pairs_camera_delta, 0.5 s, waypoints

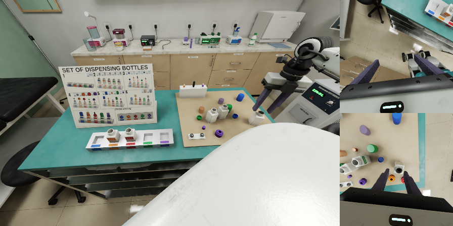R 437 -19 534, -1 70 72, 97 18 -16, 52. L -404 201 134, 0 69 72, 81 -42 41, 128. Base. Head -36 46. Camera 487, 0 -69 -72

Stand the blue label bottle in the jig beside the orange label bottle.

R: position x=+12 y=+0 z=+0 rotation rx=+0.3 ry=+0.3 rz=-0.3 | L: position x=+0 y=+1 z=+1 rotation rx=-0.1 ry=+0.0 rz=+0.0 | base forward=+0 left=+0 turn_left=+0.0
